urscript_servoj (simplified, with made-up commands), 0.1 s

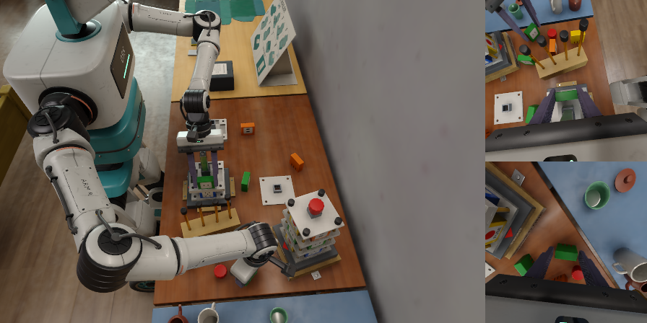R joints 92 66 -121 86 -81 63 -119, 425 -427 39, -8 8 -99, -70 -71 0, 64. L joints 80 2 -99 101 -106 61 12, 317 -166 117, 0 -39 -92, -100 0 0, 51. Torso joints 386. Base. Camera 391 -721 931, 5 61 -79, 100 -9 -1
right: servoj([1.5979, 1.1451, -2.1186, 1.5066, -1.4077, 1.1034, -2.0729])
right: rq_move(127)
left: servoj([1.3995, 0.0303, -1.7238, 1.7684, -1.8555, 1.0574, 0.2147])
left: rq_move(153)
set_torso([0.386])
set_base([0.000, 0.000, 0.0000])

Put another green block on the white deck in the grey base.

right: servoj([1.5970, 1.1458, -2.1188, 1.5076, -1.4084, 1.1014, -2.0723])
right: rq_move(164)
left: servoj([1.3951, 0.0300, -1.7278, 1.7649, -1.8585, 1.0539, 0.2128])
left: rq_move(163)
set_base([0.000, 0.000, 0.0004])
